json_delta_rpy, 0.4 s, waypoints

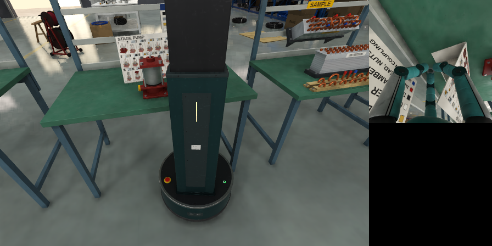R 591 58 1011, 12 21 -97, -81 59 3, 12, tips 0 -14 152, 12 7 152, -13 8 152. Base. Camera -819 0 1328, 79 6 -62, 6 -100 -3

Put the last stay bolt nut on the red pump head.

{"arm": {"position": {"x": -1.3, "y": -0.1, "z": 1.5}, "rotation": {"roll": 0.0, "pitch": -0.1, "yaw": 0.0}, "grip": 0.00, "thumb": {"thumb_x": 0.0, "thumb_y": 8.4, "thumb_z": -3.7}, "index": {"index_x": -12.2, "index_y": -6.8, "index_z": -7.1}, "middle": {"middle_x": 12.1, "middle_y": -7.3, "middle_z": -6.4}}, "base": {"forward": -112.9, "left": 0.7, "turn_left": -0.7}}
